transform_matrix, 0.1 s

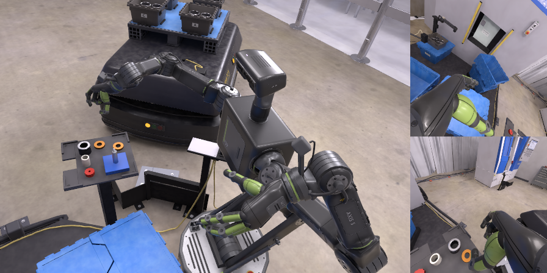R 565 -281 1099, 36 24 -90, 55 -84 0, 33, tips 15 13 109, 15 80 110, 6 44 74, -10 40 66, -21 39 60. L 338 379 1340, 57 -70 -43, -65 -70 28, 96, tips 15 12 123, 21 -106 124, 4 -106 125, -13 -107 122, -28 -104 102. Base. Camera 528 706 1840, -30 -68 -67, -94 32 10
right matrix: 0.757 0.547 0.359 0.565 0.493 -0.837 0.236 -0.281 0.429 -0.001 -0.903 1.099; gripper: 0.033; thumb: 0.015 0.013 0.109; index: 0.015 0.080 0.110; middle: 0.006 0.044 0.074; ring: -0.010 0.040 0.066; little: -0.021 0.039 0.060
left matrix: 0.498 -0.654 0.569 0.338 -0.120 -0.702 -0.702 0.379 0.859 0.282 -0.428 1.340; gripper: 0.096; thumb: 0.015 0.012 0.123; index: 0.021 -0.106 0.124; middle: 0.004 -0.106 0.125; ring: -0.013 -0.107 0.122; little: -0.028 -0.104 0.102
base: 0.000 0.000 0.000

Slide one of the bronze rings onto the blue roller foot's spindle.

right matrix: 0.756 0.547 0.360 0.567 0.494 -0.837 0.236 -0.278 0.430 -0.001 -0.903 1.092; middle: 0.006 0.044 0.075
left matrix: 0.497 -0.654 0.570 0.337 -0.120 -0.702 -0.702 0.379 0.860 0.280 -0.427 1.340
